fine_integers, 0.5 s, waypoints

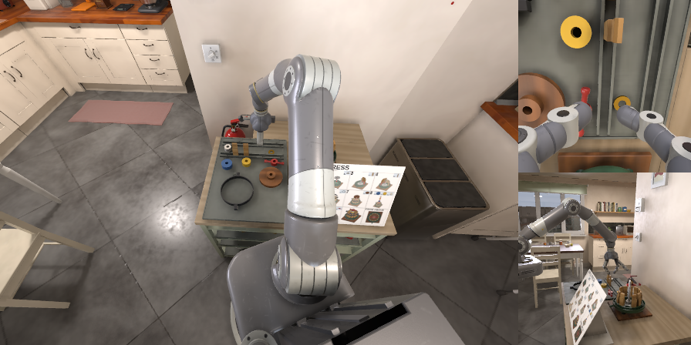R 699 -128 172, 6 -2 -100, 92 -40 7, 25, tips 0 -25 176, 30 125 157, 0 23 178, -30 125 157. Base. Camera 8 132 907, 55 -20 -81, -34 -94 0
69864,-12773,17195,25785,16931,627,2482,0,-2533,17573,3034,12464,15680,0,2279,17825,-3034,12458,15697,0,0,0

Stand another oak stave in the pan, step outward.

74393,-5760,13855,25784,16898,619,2526,0,-2491,17565,3034,12433,15712,0,2248,17818,-3034,12449,15707,-3,-1,-3
